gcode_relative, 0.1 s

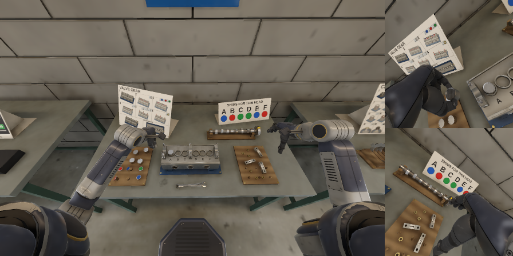R 467 -390 247, 0 0 -100, 100 0 0, 96, tips 15 -12 123, 21 106 124, 4 106 125, -13 107 122, -28 104 102. L 490 202 190, 0 0 -100, -100 -2 0, 14, tips 15 -26 124, 16 -66 125, 6 -45 63, -10 -43 56, -22 -42 51. Base. Head 0 49. Camera 111 -1 743, 66 0 -75, 0 -100 0

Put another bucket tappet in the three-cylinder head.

T2 G91 G1 X-1.2 Y-16.1 Z5.8 A0.0 B0.0 C0.0 S0.1
